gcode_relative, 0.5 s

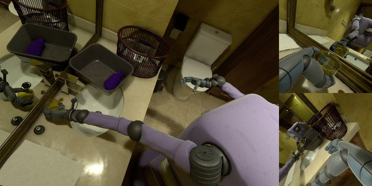R 440 -92 189, -20 96 -19, 92 12 -37, 83, tips 17 -11 104, 26 92 107, 7 92 107. L 633 665 52, 85 14 -50, 16 -99 0, 49, tips 17 -8 105, 26 -73 106, 7 -73 106. Camera 136 612 937, 39 -42 -82, -44 -87 23

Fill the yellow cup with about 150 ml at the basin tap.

T2 G91 G1 X-1.8 Y-1.9 Z12.4 A-0.3 B0.1 C-0.2 S34.2
